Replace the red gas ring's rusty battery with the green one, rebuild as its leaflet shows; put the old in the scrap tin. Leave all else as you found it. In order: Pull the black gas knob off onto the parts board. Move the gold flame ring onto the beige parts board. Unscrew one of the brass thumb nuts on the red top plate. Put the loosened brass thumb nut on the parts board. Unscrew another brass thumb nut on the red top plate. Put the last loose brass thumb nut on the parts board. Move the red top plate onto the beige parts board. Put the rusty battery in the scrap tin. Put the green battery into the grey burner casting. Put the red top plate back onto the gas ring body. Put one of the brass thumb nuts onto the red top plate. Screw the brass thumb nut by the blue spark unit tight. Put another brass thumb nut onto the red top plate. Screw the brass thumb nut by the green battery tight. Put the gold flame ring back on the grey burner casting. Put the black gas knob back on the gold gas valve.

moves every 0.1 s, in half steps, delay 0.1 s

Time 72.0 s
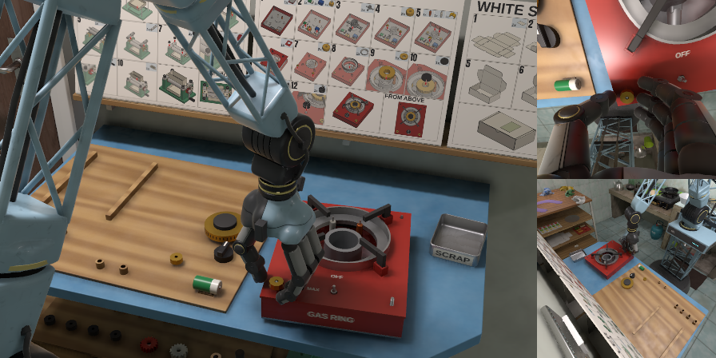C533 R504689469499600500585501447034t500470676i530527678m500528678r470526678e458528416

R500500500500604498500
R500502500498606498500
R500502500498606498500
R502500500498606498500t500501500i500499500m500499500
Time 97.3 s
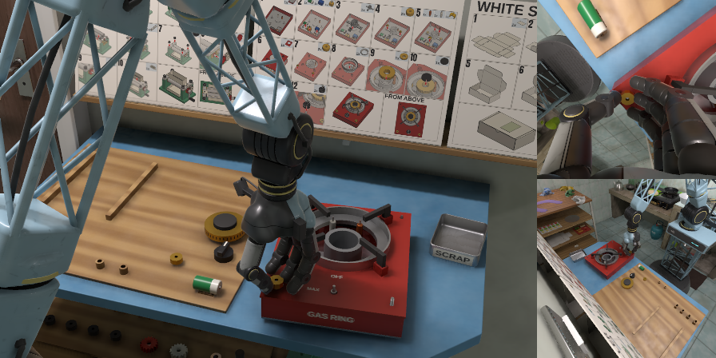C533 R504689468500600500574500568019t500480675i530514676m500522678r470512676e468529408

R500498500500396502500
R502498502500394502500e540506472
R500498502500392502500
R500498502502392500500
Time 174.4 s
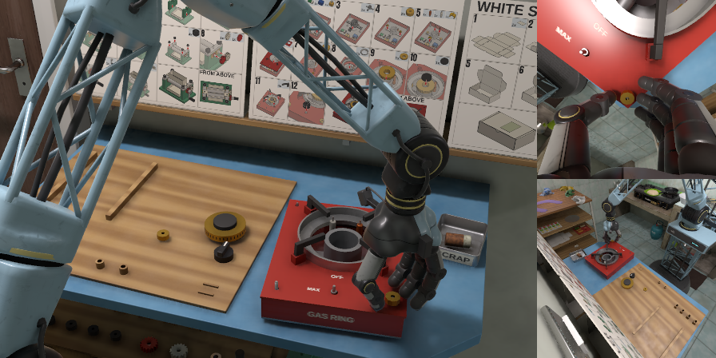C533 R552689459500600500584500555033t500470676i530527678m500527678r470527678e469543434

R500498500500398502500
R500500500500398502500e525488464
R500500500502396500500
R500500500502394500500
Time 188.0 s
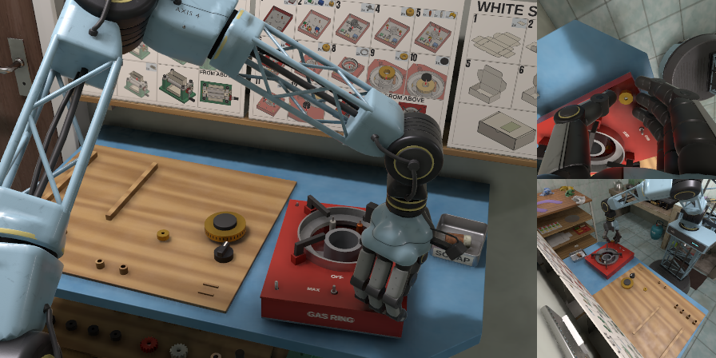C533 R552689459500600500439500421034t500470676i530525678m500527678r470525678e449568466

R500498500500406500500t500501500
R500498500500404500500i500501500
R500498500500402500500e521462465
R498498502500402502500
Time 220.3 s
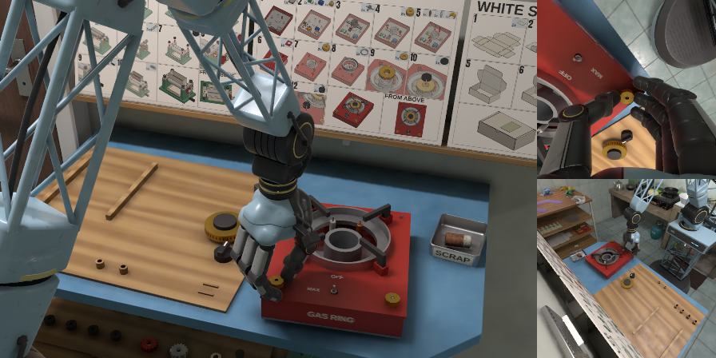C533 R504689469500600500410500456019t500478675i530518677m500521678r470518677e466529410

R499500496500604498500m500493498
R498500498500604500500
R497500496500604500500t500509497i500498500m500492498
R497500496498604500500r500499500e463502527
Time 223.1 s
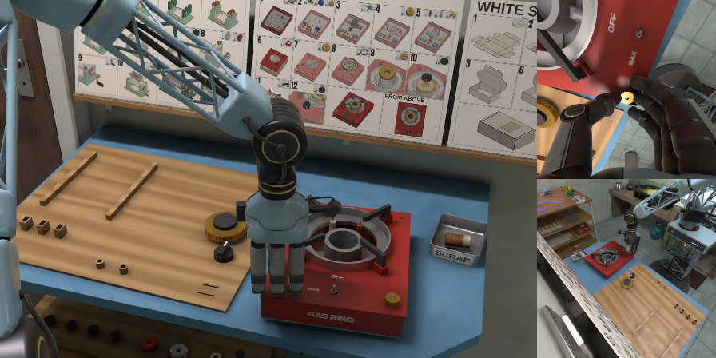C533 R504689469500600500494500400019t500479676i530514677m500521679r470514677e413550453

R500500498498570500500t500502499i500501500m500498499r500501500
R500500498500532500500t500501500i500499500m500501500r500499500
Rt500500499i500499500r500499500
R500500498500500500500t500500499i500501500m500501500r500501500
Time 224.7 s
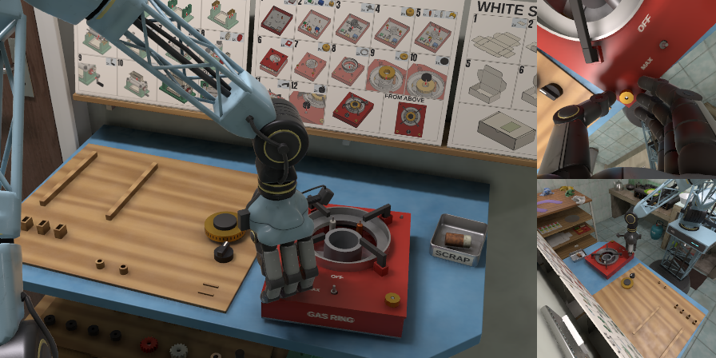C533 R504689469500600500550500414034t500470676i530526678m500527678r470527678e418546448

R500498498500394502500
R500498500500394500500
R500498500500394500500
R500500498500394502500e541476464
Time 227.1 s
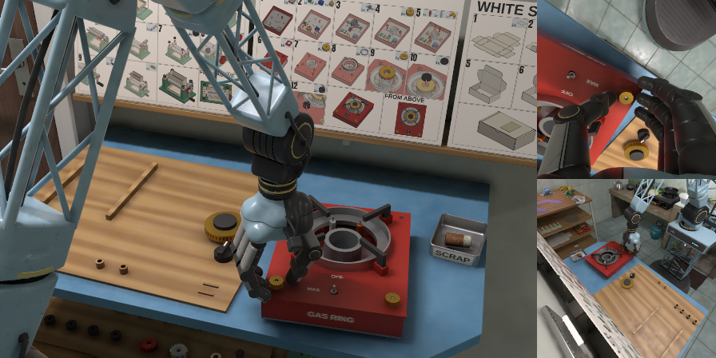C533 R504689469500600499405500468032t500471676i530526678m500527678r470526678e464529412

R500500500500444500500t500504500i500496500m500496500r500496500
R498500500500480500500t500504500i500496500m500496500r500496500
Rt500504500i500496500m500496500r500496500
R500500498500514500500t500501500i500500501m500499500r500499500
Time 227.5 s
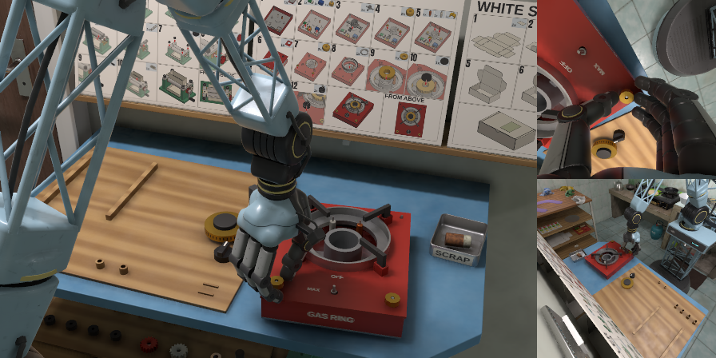C533 R504689469500600500422500438023t500476676i530521678m500522678r470521678e466529410

R500500500500552500500t500504498i500499499m500498499r500499499
R500500500500588500500t500509497i500497499m500496499r500497499
R500500500500604500500t500510496i500496498m500495498
R500500498500604500500t500510497i500496499r500496499
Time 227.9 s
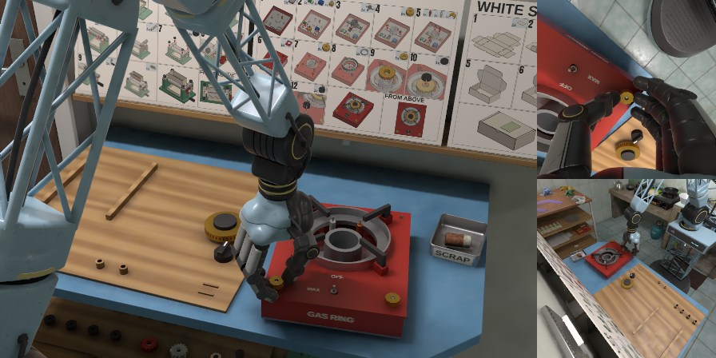C533 R504689469500600500403500475020t500478675i530519677m500521678r470519677e464528411

R498500498500604500500m500494498r500497499
R498498498498606500500e463500527
R496498499498608498500i500499500m500493498
R496500499498608498500i500499500r500499500
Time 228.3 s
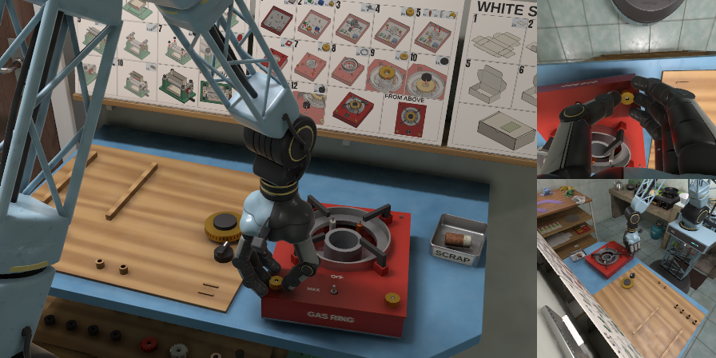C533 R504689469500600500412499547019t500479675i530516676m500521678r470515676e459529416

R496500499500606498500
R496500499500606500500t500509497i500499500r500499500
R496500501500608500500m500492498
R496500501498608500500r500499500
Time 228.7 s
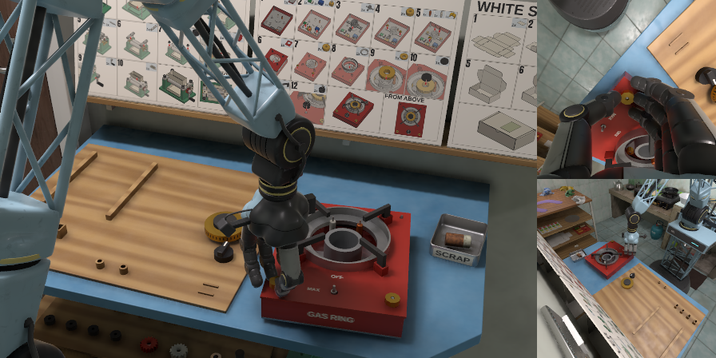C533 R504689469500600500468500595018t500479675i530515676m500521678r470515676e452529421

R496500501498608500500i500499500e460510530
R496500501500606498500
R496500501500606498500m500491498
R498500502500608500500
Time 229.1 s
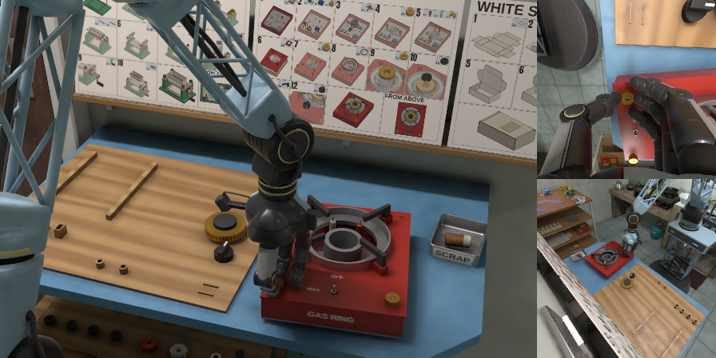C533 R504689468500600500542500591018t500480675i530514676m500522678r470514676e445531426

R498500502498608500500m500490497r500499500
R498500502498608498500e455518539
R498500502500608498500
R500500502500608498500t500507498
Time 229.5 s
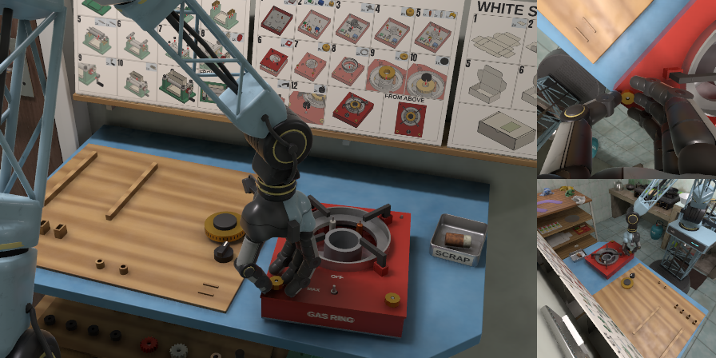C533 R504689469500600500596500527018t500480675i530514676m500522678r470513676e435534434

R500500500500606500500t500506498r500501500e455526541
R500500502500606500500i500501500m500491497
R500500502500608500500m500492498r500501501
R500500500500608500500t500505499i500501501r500501501
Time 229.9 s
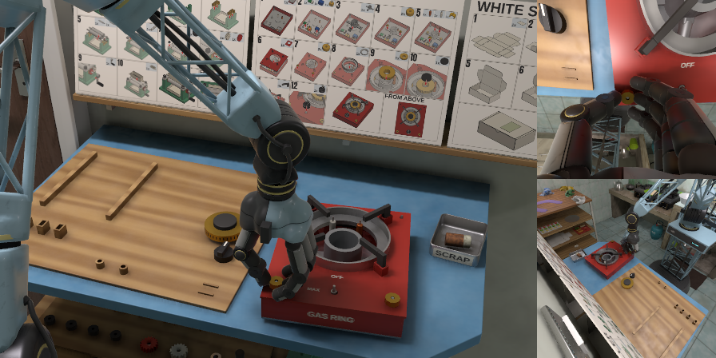C533 R504689469500600500593500463019t500480675i530514676m500522678r470514676e428538440

R500500500498606498500e451536541
R502500500498604498500
R502500500500602498500t500504498i500501500m500494498r500501500e454542543
R502500498500602500500t500503499r500502500
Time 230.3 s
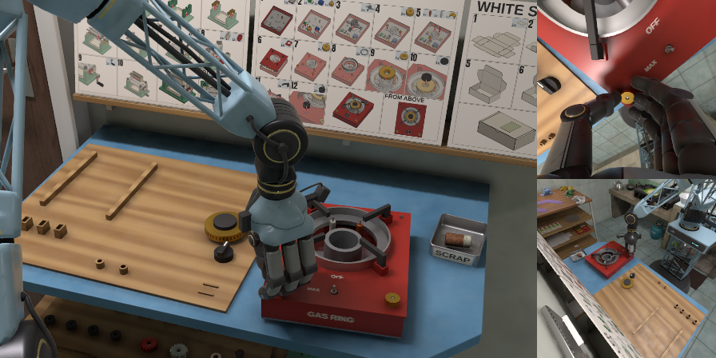C533 R504689469500600500542500409019t500479676i530515677m500522679r470515677e419545448

R500500498500602500500t500501500i500502501m500495499
R500502500500600500500r500502501e459548538
R502500498500594498500t500502499i500501500m500496499r500501500
R500502500500564498500t500501499i500499499m500499499r500499500
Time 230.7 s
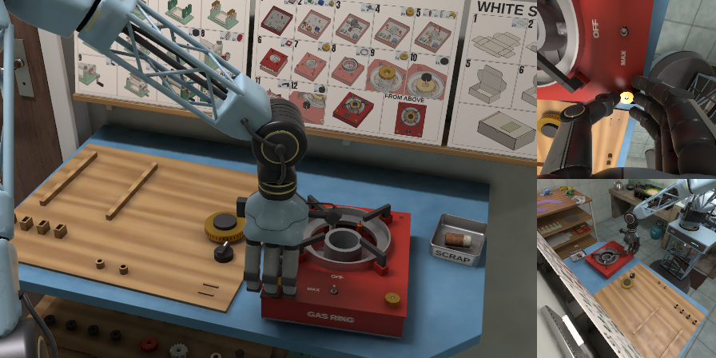C533 R504689469500600500473500404020t500478676i530517678m500521679r470517677e411553455

Rt500500499m500501500r500499500
Ri500500499r500500499
Rt500499500i500501500m500501500r500501500
Rt500499500i500502500m500502500r500502500
Rt500497500i500504500m500503499r500504500
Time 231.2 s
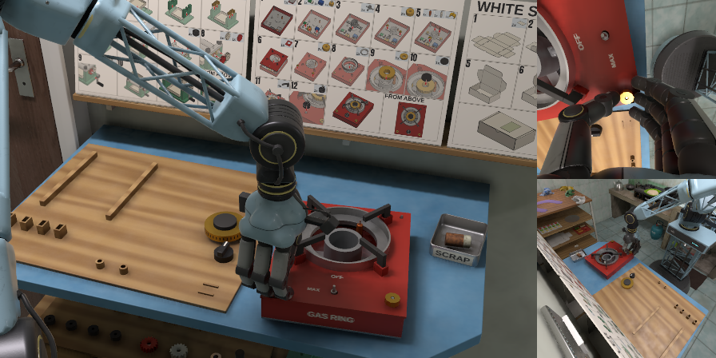C533 R504690469500600500455500411023t500477676i530516677m500523678r470517677e407558458

Rt500493501i500509501m500506500r500508501
R500498500500494502500t500494500m500504500r500508501
R500498500500462502500t500496500i500507501r500507501
R500498500500426500500
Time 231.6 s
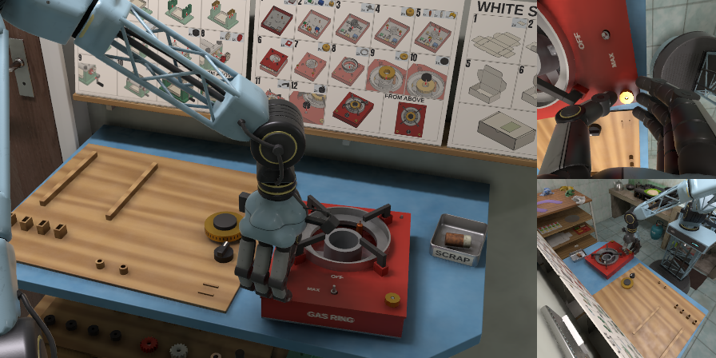C533 R504689469500600500458500409032t500471676i530524677m500527678r470524678e408557458

R500500498500404500500e534458467
R500498498500398500500
R500498500500398500500
R500498500500398500500
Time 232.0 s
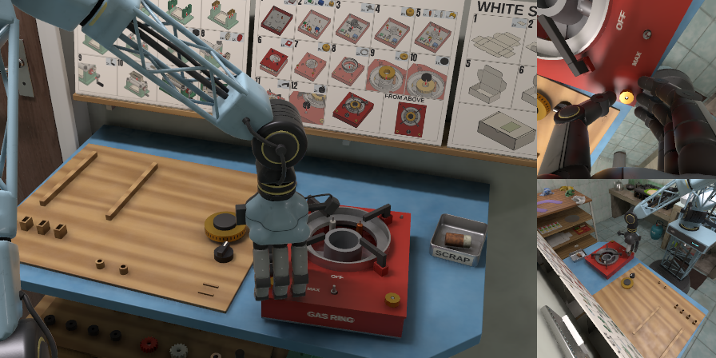C533 R504689469500600500523500403033t500471676i530526678m500527678r470526678e414549452

R500498500500398502500e541464464
R500498500500396502500
R500498500500394502500
R500498498500392500500
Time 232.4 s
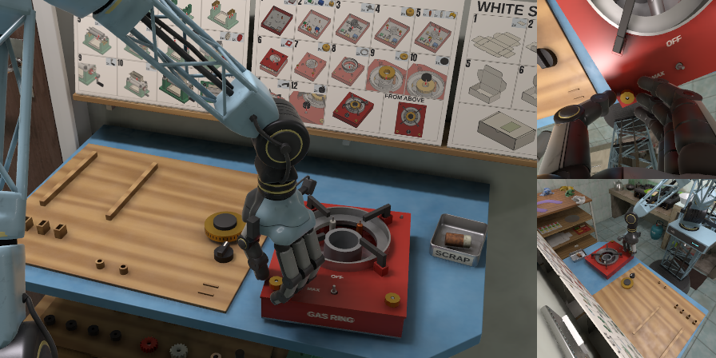C533 R504689469500600500587500451033t500471676i530526678m500527678r470527678e425540442

R500498498500392500500
R498500498500394502500e541476464
R500500500500394502500
R500500500500394502500
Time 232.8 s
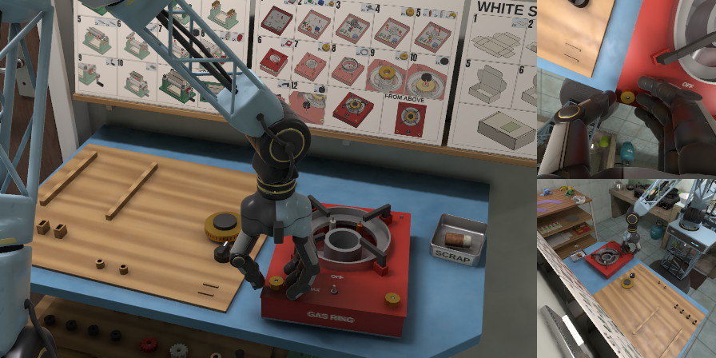C533 R504689469500600500599500515033t500471676i530526678m500527678r470527678e432535436

R500498500502392502500
R502500498500392502500e538484470
R502500500500394500500
R500500500500394500500
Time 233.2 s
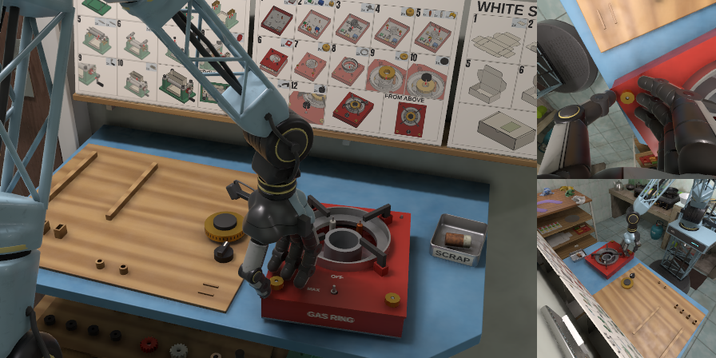C533 R504689469500600500553500585033t500471676i530526678m500527678r470527678e442531428

R500500500502394502500
R502500498500392502500e535492473
R500500500500392502500
R500500502500394500500
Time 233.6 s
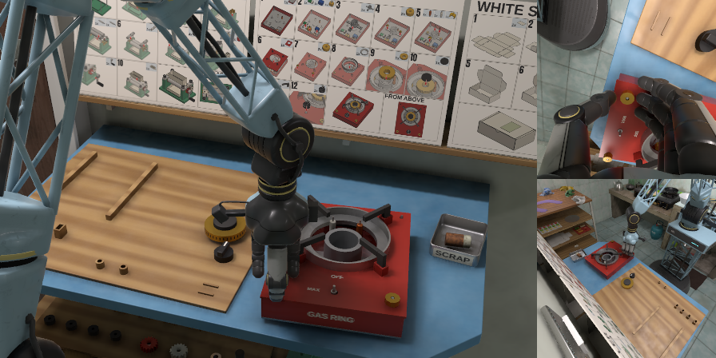C533 R504689469500600500480500598033t500471676i530526678m500527678r470527678e450530422

R502498500500394502500
R500500500500394502500
R500500500500394502500e527496480
R500500500502396500500
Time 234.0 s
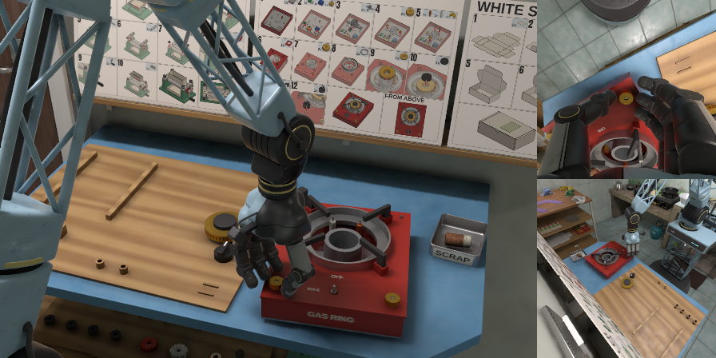C533 R504689469500600500424500565033t500471676i530526678m500527678r470527678e455529418

R500500502502396500500
R500500500500398500500
R500500500500398502500t500501500m500499500r500499500
R500500502500396502500t500505500i500496500m500495500r500496500
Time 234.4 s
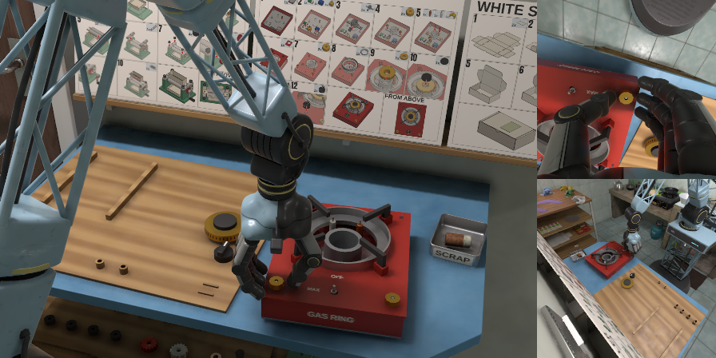C533 R504689469500600500400500497033t500471676i530526678m500527678r470527678e460528414

R500500500500394502500r500495500
R500500500500420500500t500505500i500496500m500495500r500495500e518500485
R500500500500462500500t500505500i500496500m500495500r500495500
Rt500504500i500496500
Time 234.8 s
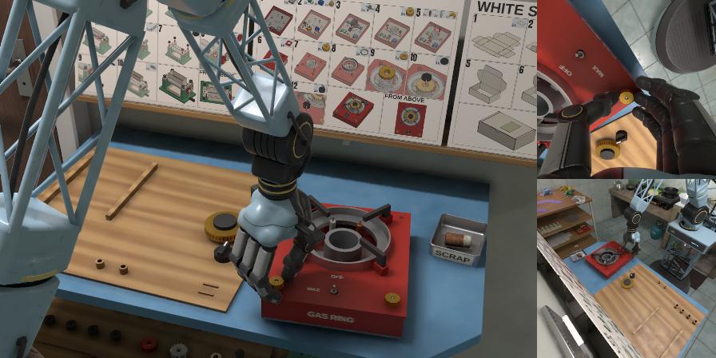C533 R504689469500600500421500439023t500475676i530523678m500522678r470522678e467529410

Rt500503499i500499500m500498499r500499500
R500500500502528500500t500507497i500499499m500496498r500498499
R500500500500568500500t500511495i500497498m500494497r500496498
R500500498500596500500t500510496i500497499
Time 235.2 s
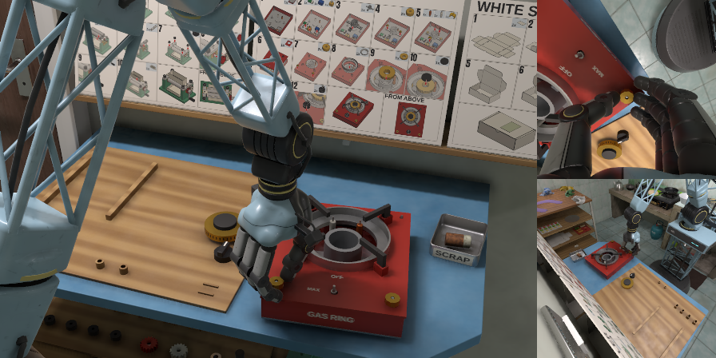C533 R504689469500600500414500449020t500478675i530520677m500521678r470519678e466529410

R500500498500604500500t500510497i500497499m500493498r500497499
R498500498500604498500i500498500e465500525
R498500498498606500500
R496500499498608500500i500499500m500492498r500499500
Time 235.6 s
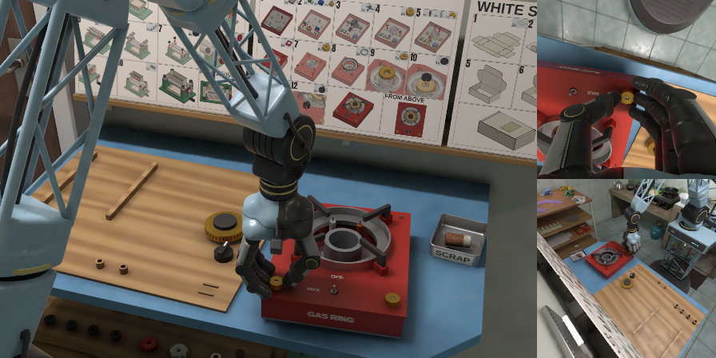C533 R504689469500600500404500527018t500479675i530517676m500521678r470515676e459529415

R498500498500608500500i500499500
R496500499500608498500m500492498r500499500
R496500499498608498500i500499500m500491498e461504528
R496500499498608500500r500499500
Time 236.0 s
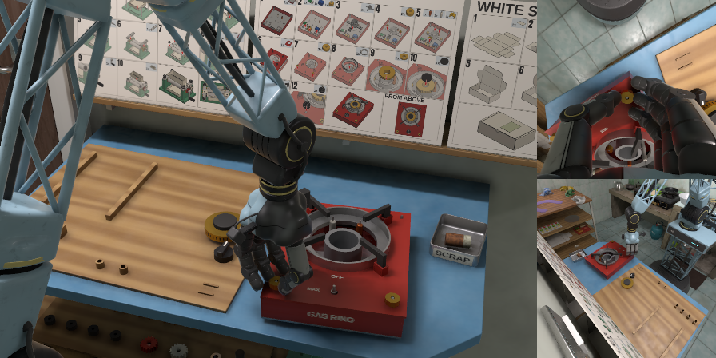C533 R504689469500600500441500581018t500479675i530516676m500521678r470515676e455529418

R496500501500608500500
R496500501500608498500t500510497i500499500e462508530
R496500501500608498500
R496500501498606500500t500509497m500490497
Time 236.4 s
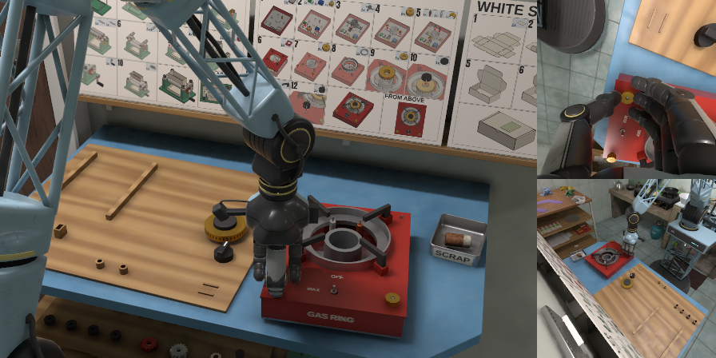C533 R504689469500600500513500599018t500480675i530515676m500521679r470514676e448530424

R498502500500606500500t500508497m500491497e460514534
R498502502500608500500t500505499i500502501m500492498r500501501
R498500502500608498500t500502499i500503501m500494498r500502501
R498502502498608500500r500503501
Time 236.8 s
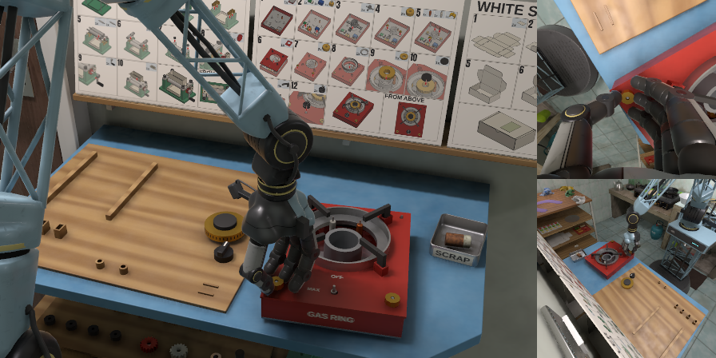C533 R504689469500600501578500563018t500480676i530515677m500522679r470514677e440532430

R498502502498608500500t500501500i500503501m500495499r500503501
R500502502500608498500
R500500500500606498500t500503499i500501500m500492498r500501500e451526539
R500502500500606498500t500504499i500499500r500499500
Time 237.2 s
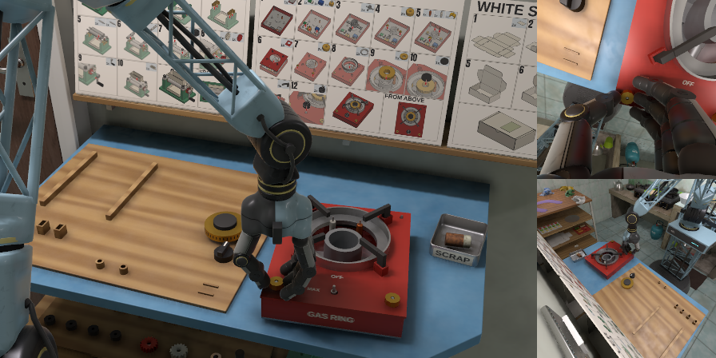C533 R504689469500600500600500492020t500479676i530518678m500522679r470517678e432536436

R500502500500604500500m500494498
R500502500500604500500
R500502500498602500500t500503499
R500502500498602498500t500502499i500501500r500501500e450542543
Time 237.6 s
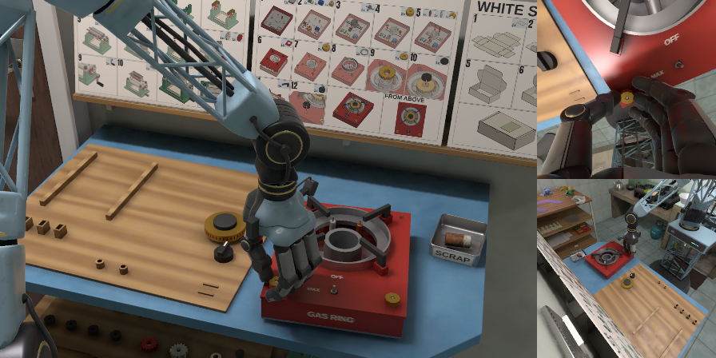C533 R504689469500600501568501427019t500479676i530518677m500521679r470516677e423542444

R500500498500602498500m500495498
R500500498500604498500t500501500m500495499
R500502498500602500500t500502499e459548542
R500502500500600500500t500506498i500499500m500493498r500499500
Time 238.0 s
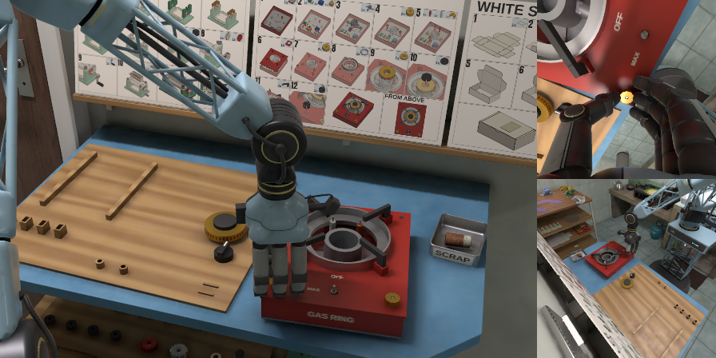C533 R504689469500600500493500400020t500478676i530518677m500521679r470517677e412552454

R500502500500586500500t500504499m500496499
R500502500500552500500t500501500i500499500m500499500r500499500
Rt500499500i500501500m500501500r500501500
Rt500499500i500502500r500502500
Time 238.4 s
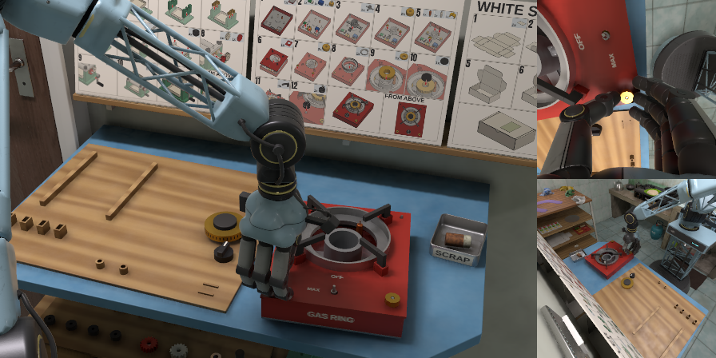C533 R504689469500600500454500411020t500478676i530518677m500521679r470516677e407557458

Rt500498500i500503500m500501500r500503500
Rt500498500m500501500
Rt500495500i500504500m500504500r500504500
Rt500494499i500506500m500506499r500508500
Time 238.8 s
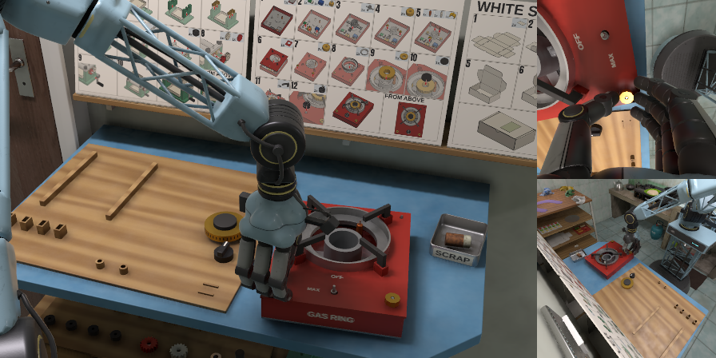C533 R504690469500600500455500411025t500475676i530521677m500523679r470519677e407558458

Rm500504499
Rt500498500i500504501
R502500500500494500500t500499500
R500498500500462500500
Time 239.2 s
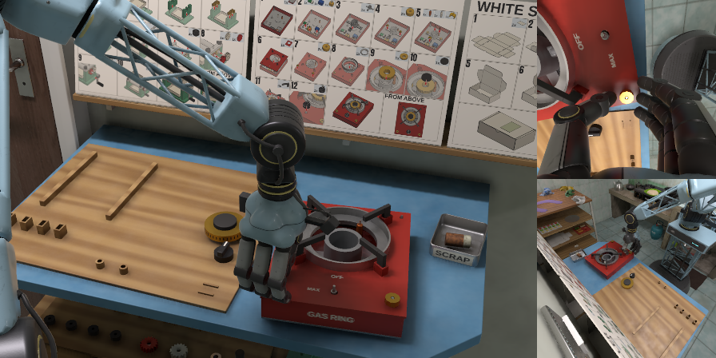C533 R504690469500600500455500411033t500471676i530526678m500527678r470526677e407557458

R500498498500426500500i500501500r500501501e523468477
R500498498500404500500
R500498500500400502500
R500498502500400502500
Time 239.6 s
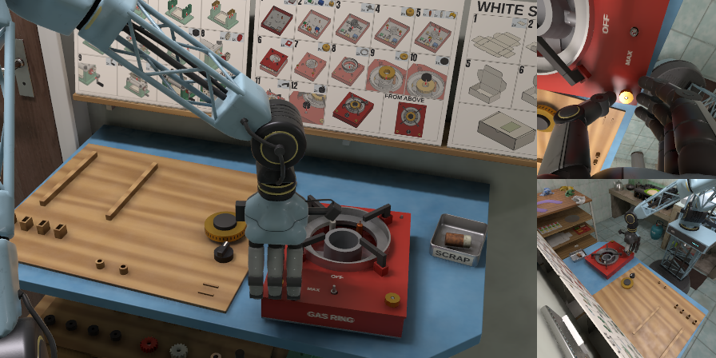C533 R504689469500600500514500401033t500471676i530527678m500527678r470527678e414550452

R500498498500398500500e539460460
R498498500500398500500
R498498500500398500500
R502498500500398502500
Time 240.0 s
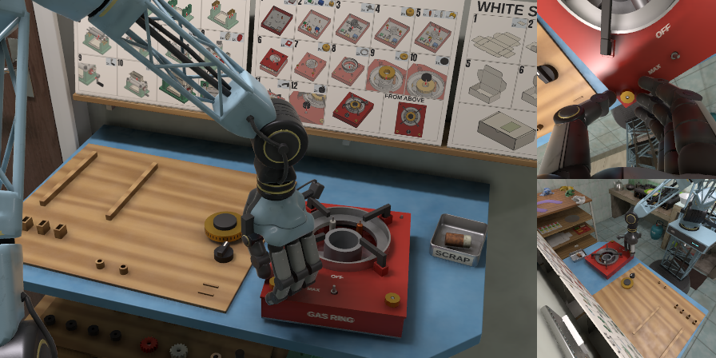C533 R504689469500600500570500428033t500471676i530527678m500527678r470527678e420544446

R500498498500396502500e543470462
R500498498500396502500
R498500498500394500500
R500500500502394500500
